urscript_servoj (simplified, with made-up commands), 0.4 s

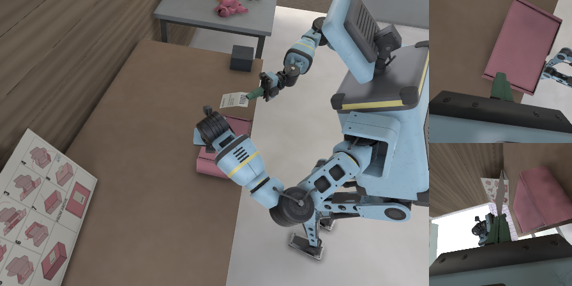R joints 127 17 -102 110 -7 -28 11, 509 168 958, 42 90 -13, -6 -11 -99, 0. L joints 106 76 -53 93 -76 92 -43, 514 446 930, 20 -36 -91, -88 -48 0, 0. Torso joints 301. Base. Camera 192 1047 1762, 29 -57 -77, -85 -52 6
right: servoj([2.2195, 0.2943, -1.7840, 1.9235, -0.1210, -0.4899, 0.1958])
right: rq_move(255)
left: servoj([1.8441, 1.3273, -0.9277, 1.6311, -1.3299, 1.6025, -0.7477])
left: rq_move(255)
set_torso([0.301])
set_base([0.000, 0.000, 0.0000])

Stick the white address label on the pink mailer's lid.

right: servoj([2.1531, 0.0301, -1.7887, 1.7783, -0.1048, -0.6255, 0.1738])
left: servoj([1.8406, 1.3278, -0.9294, 1.6327, -1.3305, 1.5980, -0.7489])
left: rq_move(254)
set_torso([0.303])
set_base([0.000, 0.000, 0.0001])
